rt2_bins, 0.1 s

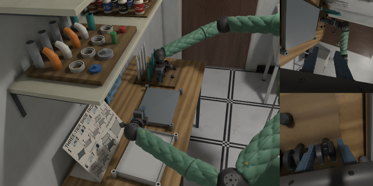R 897 -276 53, 0 0 -100, -1 100 0, 48. L 846 271 251, 5 -96 -28, 1 -28 96, 35. Base. Camera 446 1259 1298, 29 -70 -65, -95 -30 -10

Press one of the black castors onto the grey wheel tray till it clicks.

0 128 128 128 128 128 128 233 128 128 128 128 128 128 174 128 128 128
